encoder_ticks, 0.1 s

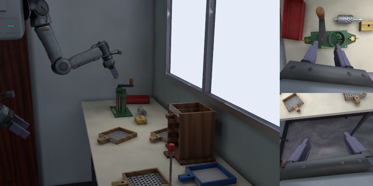R joints 22 45 -46 94 -38 -8 -141, 503 -148 990, 39 63 -67, 85 -52 0, 94. L joints 10 10 71 100 61 -91 86, 182 720 1052, 24 33 -91, 64 -76 -10, 46. Torso joints 630. Base. Camera 1559 -746 1408, -61 76 -23, 78 62 0
2298,2565,1524,3118,1615,1953,443,94,2160,2166,2852,3191,2745,1008,3027,46,630,0,0,2048

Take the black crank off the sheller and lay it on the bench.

2298,2565,1524,3117,1614,1953,443,94,2193,2175,2887,3174,2772,1024,3055,46,630,0,0,2048
